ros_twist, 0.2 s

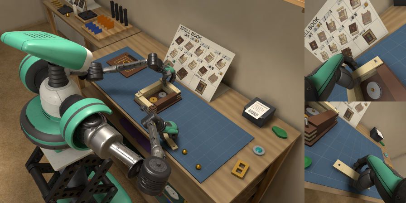R 397 -259 26, 0 0 -100, 98 -18 0, 26, tips 15 26 124, 23 67 125, 6 67 125, -10 40 64, -21 39 57. L 632 3 77, 0 2 -100, -100 -2 0, 25, tips 15 -25 124, 24 -65 125, 7 -65 126, -10 -41 64, -22 -40 58. Base. Camera -193 -859 1081, 46 56 -70, 77 -63 0

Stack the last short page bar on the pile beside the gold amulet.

right_twist: {linear: {x: 0.000, y: 0.000, z: 0.000}, angular: {x: 0.00, y: 0.00, z: 0.00}}
right_gripper: {position: 0.024}
right_thumb: {thumb_x: 0.000, thumb_y: 0.000, thumb_z: 0.000}
right_index: {index_x: 0.000, index_y: 0.000, index_z: 0.000}
right_middle: {middle_x: 0.000, middle_y: 0.000, middle_z: 0.000}
right_ring: {ring_x: 0.000, ring_y: 0.000, ring_z: 0.000}
right_little: {little_x: 0.000, little_y: 0.000, little_z: 0.000}
left_twist: {linear: {x: 0.005, y: -0.004, z: -0.008}, angular: {x: 0.00, y: 0.00, z: 0.00}}
left_gripper: {position: 0.021}
left_thumb: {thumb_x: 0.000, thumb_y: 0.000, thumb_z: 0.000}
left_index: {index_x: 0.000, index_y: 0.000, index_z: 0.000}
left_middle: {middle_x: 0.000, middle_y: 0.000, middle_z: 0.000}
left_ring: {ring_x: 0.000, ring_y: 0.000, ring_z: 0.000}
left_little: {little_x: 0.000, little_y: 0.000, little_z: 0.000}
cmd_vel: {linear: {x: 0.000, y: 0.000}, angular: {z: 0.00}}
